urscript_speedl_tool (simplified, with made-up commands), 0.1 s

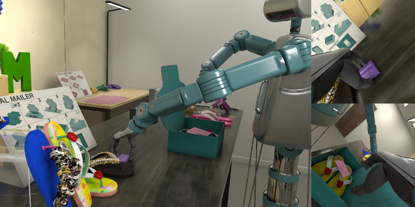R 235 236 1385, -26 93 -25, -23 -31 -92, 71, tips 15 4 124, 21 90 125, 4 90 125. L -113 423 1055, 0 100 0, 94 0 -35, 45, tips 15 -17 124, 21 -77 126, 4 -77 125. Base. Camera 1337, 1 19 98, 100 -4 0

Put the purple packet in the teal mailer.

right: speedl(in_tool([-0.077, -0.091, -0.090, 0.08, 0.08, -0.67]), a=5)
right: rq_move(66)
right: set_thumb([0.000, 0.000, 0.000])
right: set_index([0.000, 0.000, 0.000])
right: set_middle([0.000, 0.000, 0.000])
left: speedl(in_tool([0.000, 0.000, 0.000, 0.00, 0.00, 0.00]), a=5)
left: rq_move(174)
left: set_thumb([0.000, 0.000, 0.000])
left: set_index([0.000, 0.000, 0.000])
left: set_middle([0.000, 0.000, 0.000])
set_base([0.000, 0.000, 0.00])
